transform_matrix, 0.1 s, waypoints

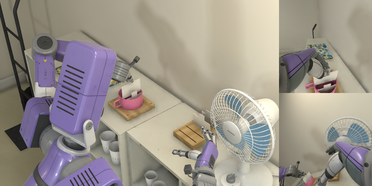R 426 -132 1180, -5 98 -20, 95 10 28, 96, tips 15 -12 123, 21 106 124, 4 106 125, -13 107 122. L 497 430 1068, 56 13 -82, 18 -98 -3, 0, tips 15 -41 124, 24 -54 125, 6 -54 125, -10 -43 56. Camera -196 -1050 2168, 36 73 -58, 88 -48 -5
right matrix: -0.297 0.954 -0.045 0.426 0.177 0.101 0.979 -0.132 0.938 0.283 -0.198 1.180; gripper: 0.096; thumb: 0.015 -0.012 0.123; index: 0.021 0.106 0.124; middle: 0.004 0.106 0.125; ring: -0.013 0.107 0.122
left matrix: 0.808 0.179 0.561 0.497 0.127 -0.983 0.130 0.430 0.575 -0.033 -0.818 1.068; gripper: 0.000; thumb: 0.015 -0.041 0.124; index: 0.024 -0.054 0.125; middle: 0.006 -0.054 0.125; ring: -0.010 -0.043 0.056

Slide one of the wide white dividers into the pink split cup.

right matrix: -0.297 0.954 -0.045 0.426 0.177 0.101 0.979 -0.132 0.938 0.283 -0.199 1.180
left matrix: 0.808 0.178 0.561 0.497 0.127 -0.983 0.129 0.430 0.575 -0.033 -0.818 1.064; thumb: 0.016 -0.052 0.120; index: 0.022 -0.048 0.123; middle: 0.006 -0.048 0.122
